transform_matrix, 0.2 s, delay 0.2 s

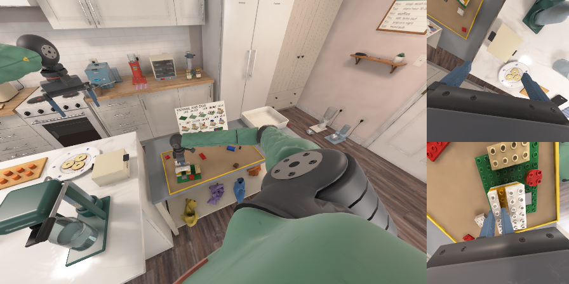R 699 -335 76, 1 0 -100, -86 52 0, 14. L 900 -36 533, 0 0 -100, 0 100 0, 110. Camera 126 -63 847, 52 -51 -69, -70 -71 1
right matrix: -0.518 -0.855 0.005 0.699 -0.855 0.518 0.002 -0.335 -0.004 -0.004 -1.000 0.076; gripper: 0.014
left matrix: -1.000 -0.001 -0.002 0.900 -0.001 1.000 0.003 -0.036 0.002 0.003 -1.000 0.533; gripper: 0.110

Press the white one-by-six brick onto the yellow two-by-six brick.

right matrix: -0.519 -0.855 0.003 0.697 -0.855 0.519 0.004 -0.336 -0.005 0.000 -1.000 0.065; gripper: 0.000
left matrix: -1.000 -0.001 -0.002 0.898 -0.001 1.000 0.003 -0.035 0.002 0.003 -1.000 0.534
